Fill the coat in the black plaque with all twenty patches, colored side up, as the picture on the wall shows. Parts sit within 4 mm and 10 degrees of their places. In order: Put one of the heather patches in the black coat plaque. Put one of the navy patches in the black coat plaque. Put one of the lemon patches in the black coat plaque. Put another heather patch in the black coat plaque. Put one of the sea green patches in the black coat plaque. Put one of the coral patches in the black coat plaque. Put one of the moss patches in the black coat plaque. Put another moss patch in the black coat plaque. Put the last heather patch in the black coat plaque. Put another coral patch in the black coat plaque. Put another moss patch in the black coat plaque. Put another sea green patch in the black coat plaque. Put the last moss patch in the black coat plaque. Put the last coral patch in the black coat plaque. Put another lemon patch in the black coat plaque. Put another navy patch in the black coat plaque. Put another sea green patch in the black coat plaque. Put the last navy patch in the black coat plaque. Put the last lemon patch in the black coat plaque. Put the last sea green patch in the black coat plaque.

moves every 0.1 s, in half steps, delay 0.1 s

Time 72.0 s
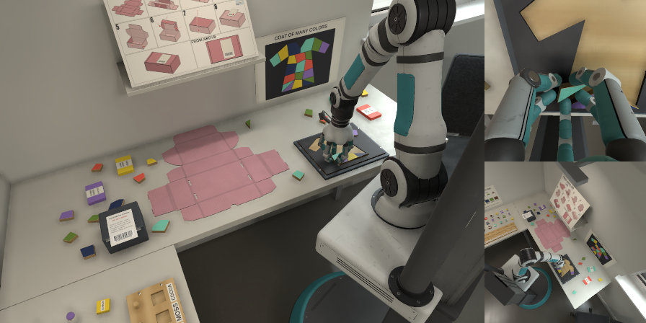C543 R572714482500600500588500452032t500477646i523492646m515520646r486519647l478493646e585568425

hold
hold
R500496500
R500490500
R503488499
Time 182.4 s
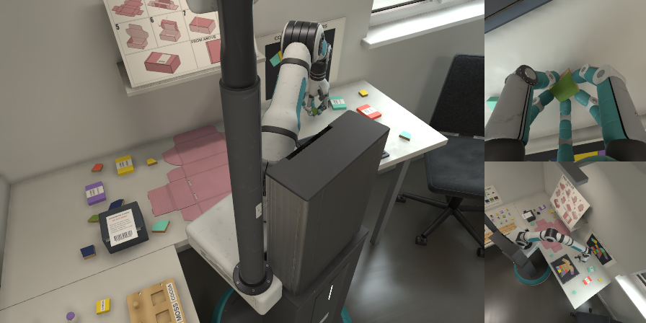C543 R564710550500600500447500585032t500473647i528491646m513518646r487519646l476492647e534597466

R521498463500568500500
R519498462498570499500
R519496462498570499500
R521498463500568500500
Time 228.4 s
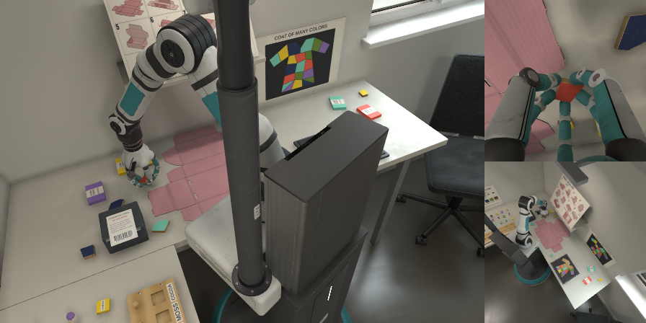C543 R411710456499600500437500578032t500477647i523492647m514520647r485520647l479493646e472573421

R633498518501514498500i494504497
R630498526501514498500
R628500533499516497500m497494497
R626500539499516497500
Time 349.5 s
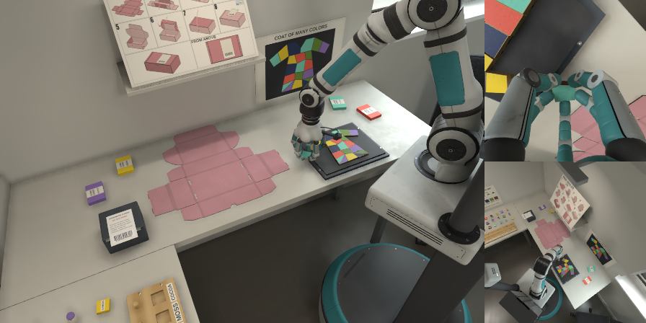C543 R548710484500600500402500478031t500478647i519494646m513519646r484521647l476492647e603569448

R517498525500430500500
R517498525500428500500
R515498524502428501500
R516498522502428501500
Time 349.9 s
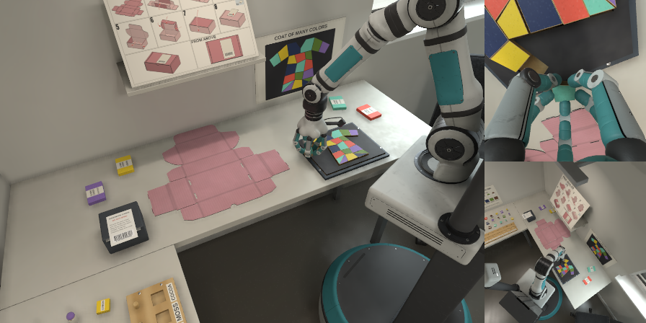C543 R551710489500600500427500432031t500478647i519494646m513519646r484521647l476492647e604569450

R516498522500430500500
R516498522500432500500
R514498522500440500500
R511498516502450501500
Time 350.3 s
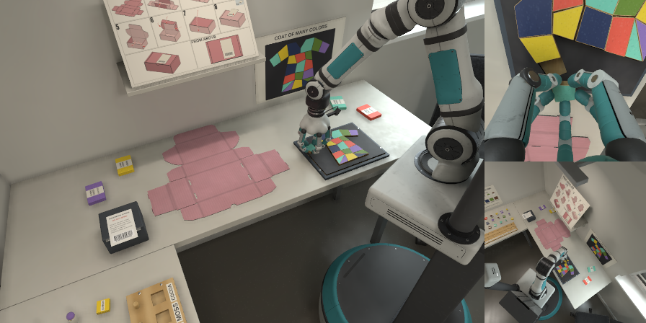C543 R553710493500600500468500405031t500478647i519494646m513519646r484521647l476492647e605570452

R509502511502464501500
R506506506500478500500
R506512502
R504514499500498500500t500502499i500501500m498499499r503495498l504503498
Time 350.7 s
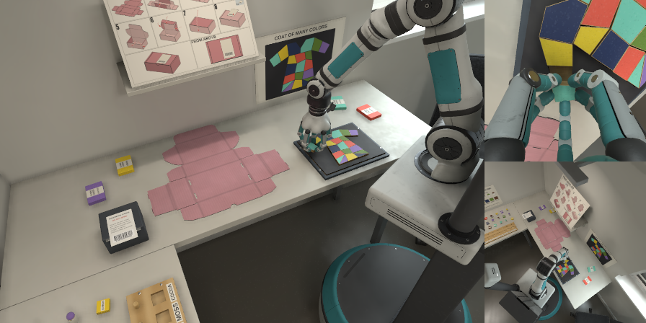C543 R554712495500600500487500401031t500478647i519494646m513519646r484521647l476492647e604570453

R503508499t500501500i500501500m499500500r501498499l501501499
Rt500499500i501500500m500501500r499500500l499500500
R502498501r499500500
Rt500499500m501501500r499500500l499500500
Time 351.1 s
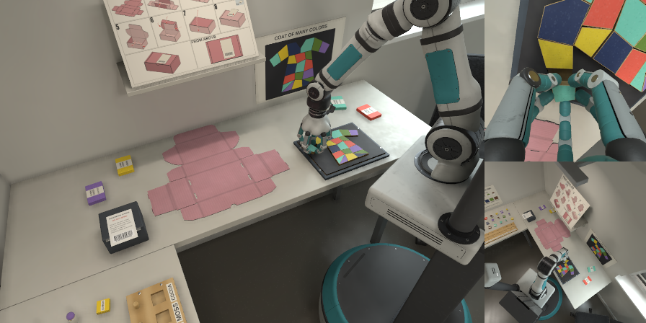C543 R554713495500600500487500401034t500477647i520493646m514519647r484522647l475492647e603571454

Rt500499500i502499500m501501500r499501500l499500500
Rt500497500i503499500m502503500r498503500l497499500
Rt500493500i508497500m504505500r497505499l494498500
Rt500493500i508498500r498504499l496498500
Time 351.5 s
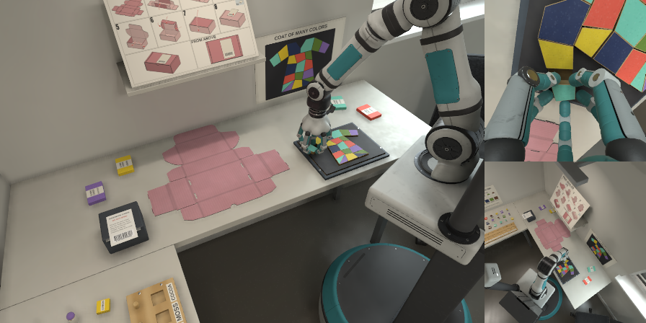C543 R554713495500600500487500401040t500474647i523492646m516522646r482524647l472491647e603571454

Rr499501500l498499500
hold
Rr501499500
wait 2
R503498499507500498500
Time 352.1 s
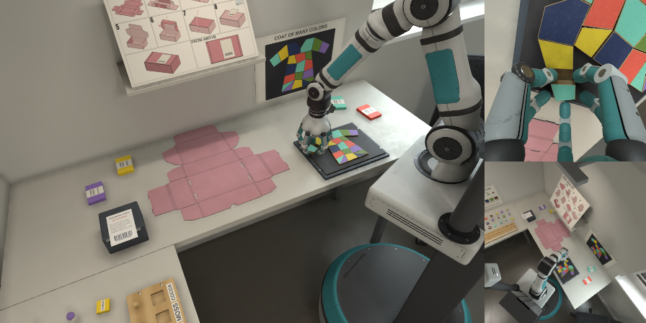C543 R554713495500600500487500401046t500469647i529491646m518525647r481525647l470490647e603571454

R503496499520500496500
R501494498528494497500
R501496498528486499500
R497498501522480499500
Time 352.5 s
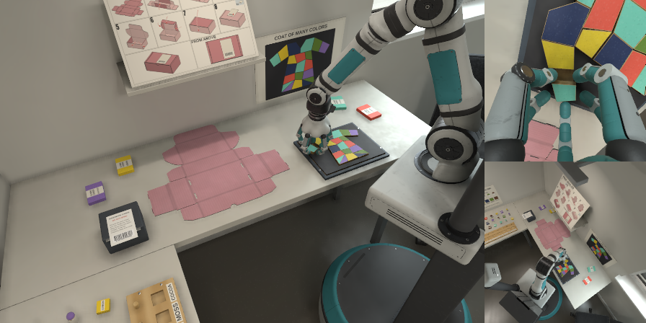C543 R554712496502599515490515402046t500469647i529491646m518525647r482525647l470490647e604569449

R497498503513474500500
R501498504506476500500
R506498508
R509498511
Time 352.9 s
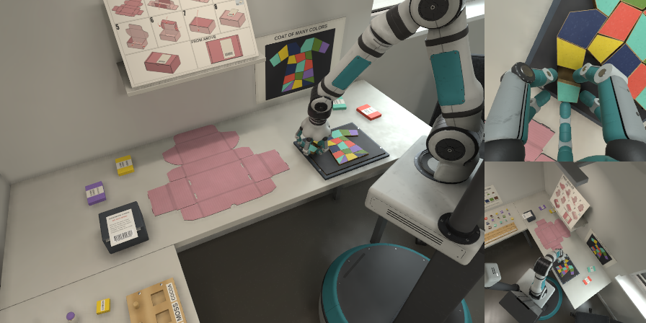C543 R554712496499597524506524403046t500469647i529491646m518525647r482525647l470490647e604569448

R509498511
R509498509
R509498509
R509498509
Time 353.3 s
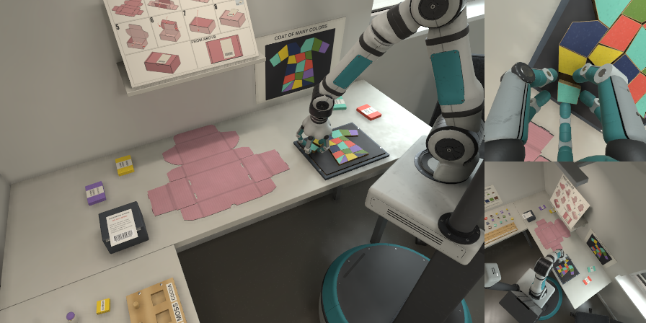C543 R555712499499597523506524403046t500469647i529491646m518525647r482525647l470490647e605569449

R508498509
R506498508
R504500508
R502500507
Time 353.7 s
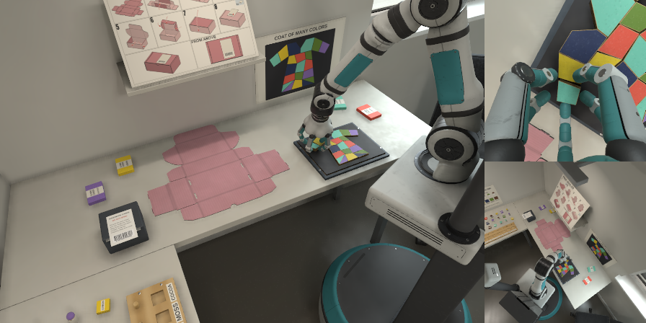C543 R556712501499597523506524403046t500469647i529491646m518525647r482525647l470490647e605569450

R502498507
R503498505
hold
R503498499
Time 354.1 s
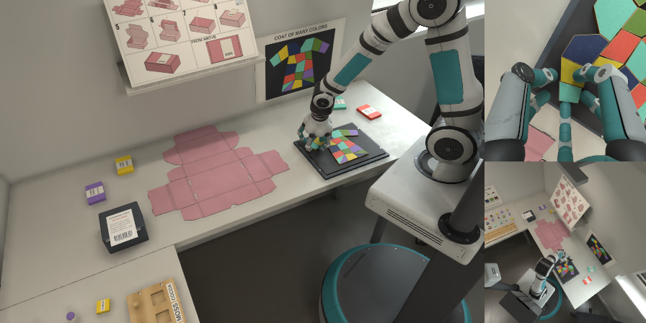C543 R556712502499597523506523403046t500469647i529491646m518525647r482525647l470490647e605569450

R501498496
R502498494
R504498495
hold
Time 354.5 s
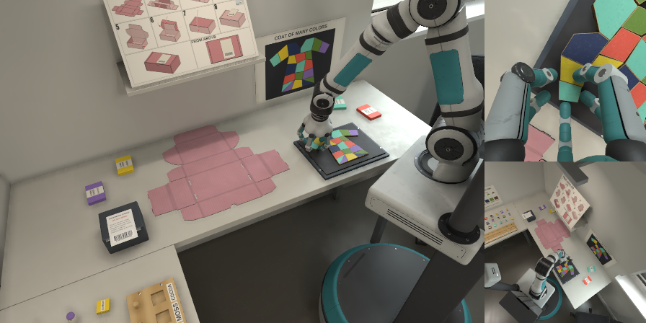C543 R556712501499597524506524403046t500469647i529491646m518525647r482525647l470490647e605569450

hold
R502488501
R502478501t500499500i502499501m501501500r499501500l499500500
R508476503t500495500i505498501m503504500r497504500l496499500
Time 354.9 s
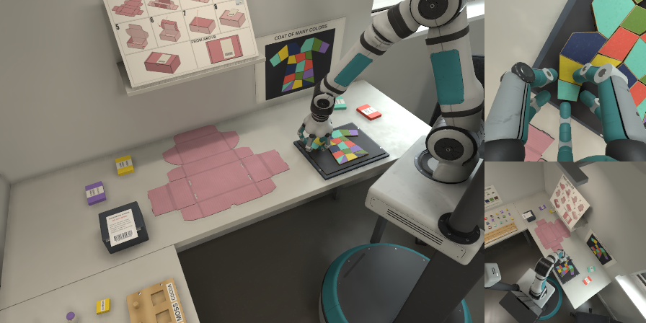C543 R556711501499597524506524403046t500469647i529491646m518525647r482525647l470490647e606568449

R516478508497498501500t500492500i508497501m505507500r495507500l492498500
R530470516494496500500t500490500i510496500m506509500r494509500l490497500
R540458524492496499500t500489500i511496500m507510500r493509500l489496500
R552444532490494499500t500489500i512496500m507510500r493510500l488496500
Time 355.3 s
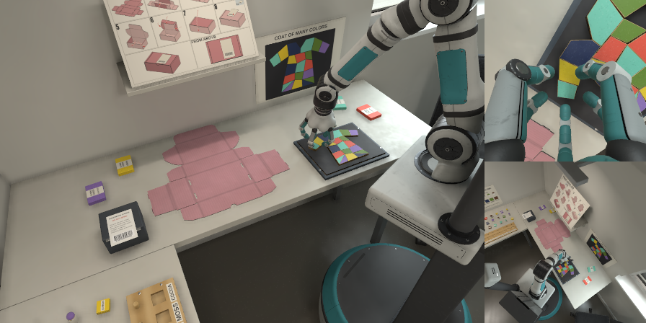C543 R560705503498598521508521402064t500460647i537488647m523532647r477532647l462488647e613566447

R559436537488494498500t500489500i511497500m507509500r493509500l489496500
R565432539486494497500
R565430539487492496500
R564430541486492497500
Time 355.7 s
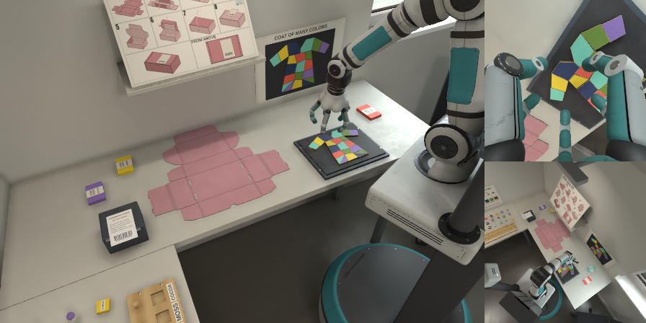C543 R573691511499599511512512401088t500448647i549484647m530542647r470542647l451484647e623563442

R563434538488492498500
R554442533490494499500
R544452527491494497500
R530468518492496497500
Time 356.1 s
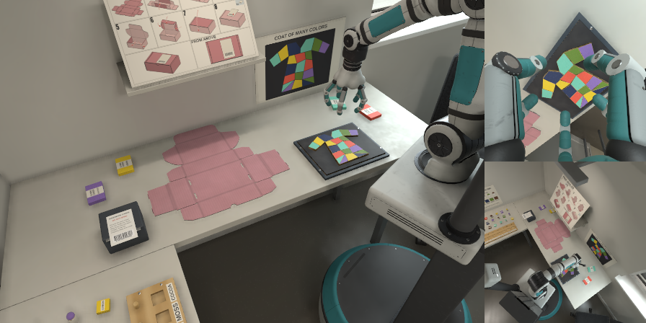C543 R585678518499600503517503402089t500447647i550484647m531542647r469542647l450483647e627563440

R518482510
R509492503
hold
hold
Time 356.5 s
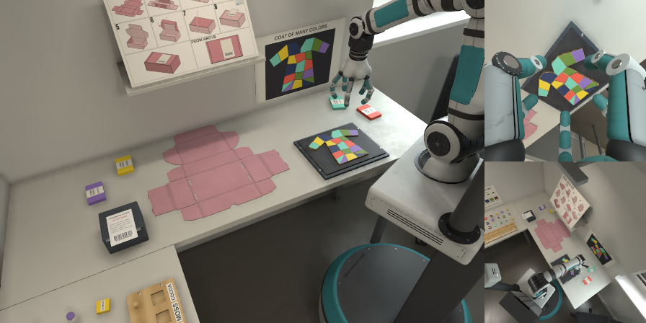C543 R588675520500600500519500402089t500447647i550484647m531542647r469542647l450483647e627563440

hold
hold
hold
hold
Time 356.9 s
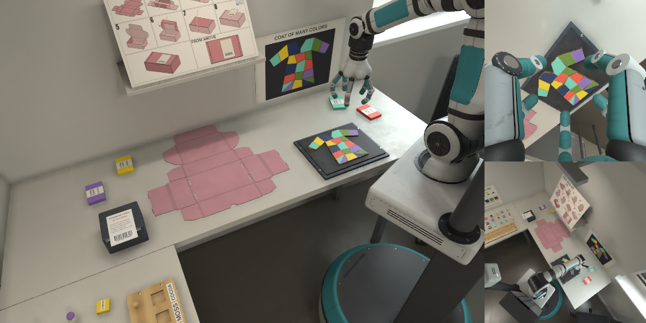C543 R588675520500600500519500402089t500447647i550484647m531542647r469542647l450483647e627563440

hold
hold
R502498501
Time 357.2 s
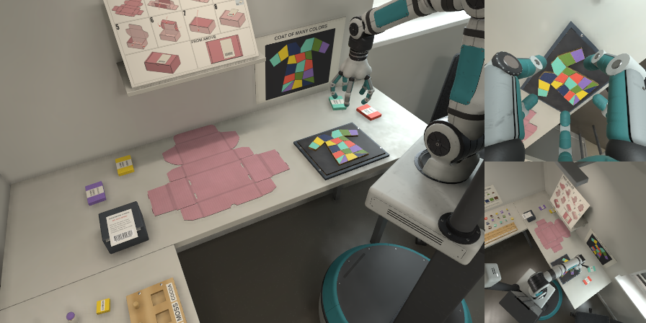C543 R588675520500600500519500402089t500447647i550484647m531542647r469542647l450483647e627563440

done
